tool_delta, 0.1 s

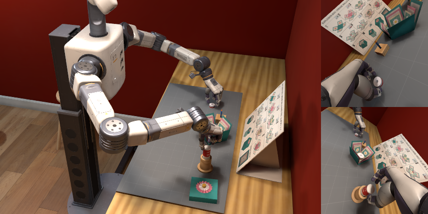R 201 979 1195, 0 100 2, 70 -1 71, 40, tips 15 19 124, 24 74 126, 6 74 126, -10 41 66, -21 39 59. L 290 1089 1680, 0 100 -1, -71 0 71, 24, tips 15 -20 124, 16 -74 125, 6 -43 75, -10 -40 66, -21 -39 60. Base. Camera 1123, 0 55 83, 100 -1 0

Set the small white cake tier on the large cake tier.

R511500470500500500501t500499500i500501500m500500500r500501500l500500500 L500500508500500500493t500496500i500504500m500500499r500500500l500500500 B500500500
